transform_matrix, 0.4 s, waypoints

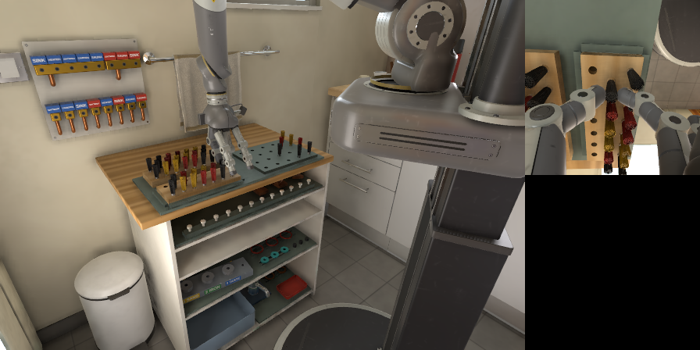R 543 -115 87, -5 2 -100, -88 48 5, 13, tips 0 -20 176, 30 111 168, 0 16 178, -30 111 167. Base. Camera 63 660 485, 36 -82 -45, -91 -40 1
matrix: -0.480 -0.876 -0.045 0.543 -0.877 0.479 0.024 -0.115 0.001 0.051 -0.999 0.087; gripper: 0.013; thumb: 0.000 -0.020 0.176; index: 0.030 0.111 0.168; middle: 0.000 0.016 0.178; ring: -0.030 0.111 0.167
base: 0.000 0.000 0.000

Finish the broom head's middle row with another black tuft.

matrix: -0.480 -0.876 -0.044 0.543 -0.878 0.479 0.024 -0.115 0.000 0.050 -0.999 0.089; gripper: 0.020; thumb: 0.000 -0.025 0.176; index: 0.030 0.111 0.167; middle: 0.000 0.019 0.178; ring: -0.030 0.112 0.167
base: 0.000 0.000 -0.001
